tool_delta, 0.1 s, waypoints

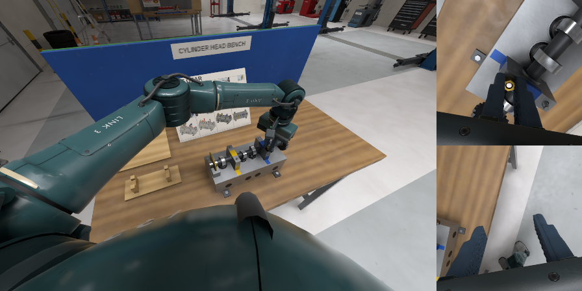R 472 178 190, 20 95 25, 76 1 -65, 58. L 188 408 354, 1 100 0, -69 1 72, 12. Base. Head 10 49. Camera 567, 0 75 66, 100 0 0

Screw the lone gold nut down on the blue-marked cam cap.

R500500500500500500500 L500500499500500500510 B500500500
